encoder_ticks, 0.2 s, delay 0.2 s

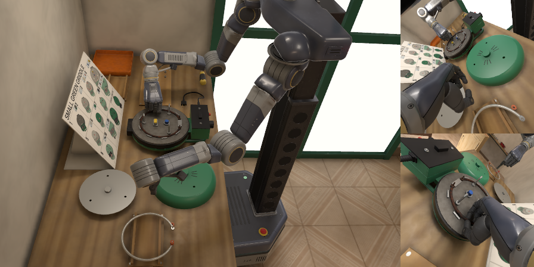R joints 21 24 -26 76 48 -96 -85, 449 -116 58, -1 0 -100, -7 100 0, 0, tips 17 38 105, 19 54 108, 6 43 67, -10 40 59, -21 40 53. L joints 32 49 -9 49 40 -116 -115, 496 338 120, 0 0 -100, 16 99 0, 7, tips 17 -31 107, 18 -63 108, 6 -43 74, -10 -40 66, -22 -39 60. Torso joints 664. Base. Camera 548 1085 1092, -18 -70 -69, -98 17 8
2284,2326,1755,2911,2594,952,1083,0,17,38,105,19,54,108,6,43,67,-10,40,59,-21,40,53,2411,2601,1947,2605,2507,729,743,7,17,-31,107,18,-63,108,6,-43,74,-10,-40,66,-22,-39,60,664,0,0,2048

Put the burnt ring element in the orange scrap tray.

2273,2348,1762,2971,2607,901,1145,0,21,59,90,25,32,89,6,45,64,-10,41,57,-21,41,52,2411,2600,1947,2606,2507,729,743,7,17,-31,107,18,-63,108,6,-43,74,-10,-40,66,-21,-39,59,664,0,0,2048
